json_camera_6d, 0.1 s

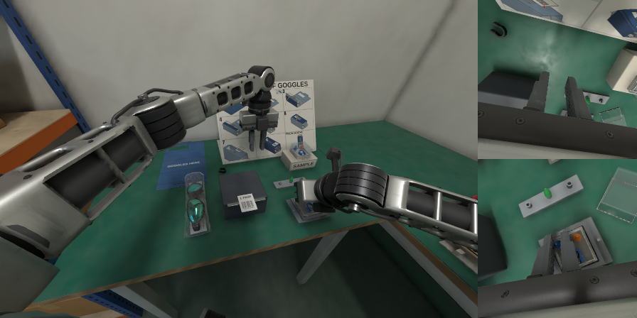R 186 104 457, -4 29 96, 100 3 3, 11. L 61 -43 544, 2 83 56, 98 -14 17, 25. Base. Head 15 38. Camera 412, 0 -79 -61
{"right": {"position": [0.186, 0.104, 0.457], "rotation": [0.020, -0.957, 0.291, 0.999, 0.032, 0.035], "gripper": 0.011}, "left": {"position": [0.061, -0.043, 0.544], "rotation": [-0.219, -0.545, 0.809, 0.976, -0.135, 0.173], "gripper": 0.025}, "base": [0.000, 0.000, 0.000], "head": [0.262, 0.662]}

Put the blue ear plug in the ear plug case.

{"right": {"position": [0.187, 0.109, 0.461], "rotation": [0.028, -0.956, 0.291, 0.998, 0.042, 0.043], "gripper": 0.008}, "left": {"position": [0.061, -0.042, 0.544], "rotation": [-0.219, -0.544, 0.810, 0.976, -0.135, 0.173], "gripper": 0.025}, "base": [0.000, 0.000, 0.000], "head": [0.262, 0.662]}
